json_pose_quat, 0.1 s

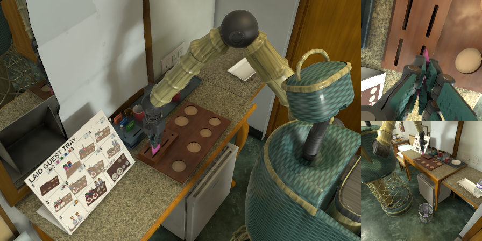R 651 62 885, -1 0 -100, -99 -12 1, 4. Base. Camera -113 799 2178, 44 -52 -74, -76 -65 0
{"arm": {"position": [0.651, 0.062, 0.885], "rotation": [0.005, 0.749, -0.662, -0.002], "gripper": 0.004}, "base": [0.000, 0.000, 0.000]}

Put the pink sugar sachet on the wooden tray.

{"arm": {"position": [0.654, 0.062, 0.874], "gripper": 0.000}}
